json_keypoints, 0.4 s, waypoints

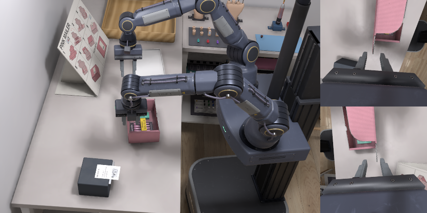R 564 -146 179, 1 24 -97, 100 -3 0, 36. L 583 128 181, -1 -22 -97, -100 3 0, 36. Base. Camera 705 1253 1393, -14 -69 -71, -99 15 5
{"right": {"points": [563.4, -174.9, 295.4, 536.2, -145.1, 179.0, 592.5, -147.0, 178.9]}, "left": {"points": [584.0, 155.0, 298.3, 554.5, 129.0, 181.5, 610.8, 127.1, 181.3]}, "base": [0.0, 0.0, 0.000]}

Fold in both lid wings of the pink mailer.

{"right": {"points": [573.4, -175.3, 295.9, 546.3, -146.7, 179.1, 602.6, -148.6, 179.2]}, "left": {"points": [583.5, 153.7, 298.2, 554.6, 128.5, 181.1, 610.9, 126.9, 181.1]}, "base": [0.1, 0.1, 0.001]}
